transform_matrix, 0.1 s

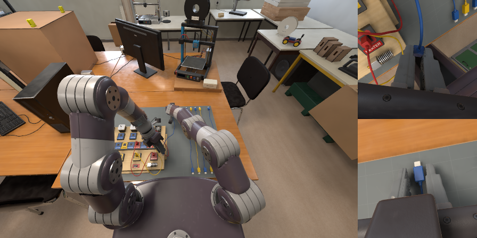R 692 22 40, 70 0 -71, -1 -100 0, 27. L 299 81 148, -28 -36 -89, -49 -74 46, 14. Base. Camera 18 -2 765, 62 -2 -79, -3 -100 0
right matrix: 0.710 -0.008 0.704 0.692 -0.006 -1.000 -0.005 0.022 0.704 -0.001 -0.710 0.040; gripper: 0.027
left matrix: 0.824 -0.493 -0.278 0.299 -0.566 -0.740 -0.365 0.081 -0.026 0.458 -0.889 0.148; gripper: 0.014
base: 0.000 0.000 0.000

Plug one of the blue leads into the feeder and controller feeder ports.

right matrix: 0.660 -0.008 0.751 0.691 -0.004 -1.000 -0.007 0.021 0.751 0.001 -0.660 0.033
left matrix: 0.824 -0.493 -0.278 0.299 -0.566 -0.740 -0.365 0.081 -0.025 0.458 -0.889 0.148; gripper: 0.000
